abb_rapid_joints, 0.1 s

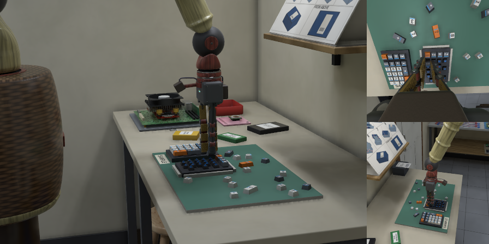R joints 6 34 36 87 0 23 -3, 583 -53 65, 0 0 -100, -5 -100 0, 15. Torso joints 373. Base. Camera 131 -1502 483, 25 94 -23, 96 -26 -3
MoveAbsJ [5.6,34.0,35.6,87.1,0.4,23.1,-2.9], vmax, fine, tool0;
g_MoveTo 15.1;
Set_torso [373.3];
Set_base [0.0,0.0,0.0];

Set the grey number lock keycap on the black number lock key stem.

MoveAbsJ [5.6,34.6,35.8,86.8,0.4,22.6,-2.9], vmax, fine, tool0;
g_MoveTo 13.0;
